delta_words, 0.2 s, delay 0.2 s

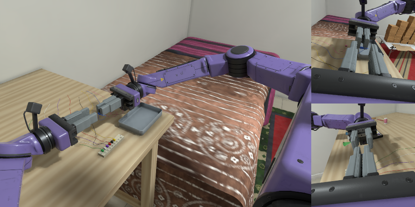R -145 384 547, -63 3 -78, -78 0 63, 7. L -175 381 508, 62 0 78, 78 0 -62, 26. Camera 486, 3 54 84, 100 -5 0

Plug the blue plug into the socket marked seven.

R up 1 near 6 tipnear 1 tipleft 1 close 2 L right 1 up 1 away 1 tipaway 0
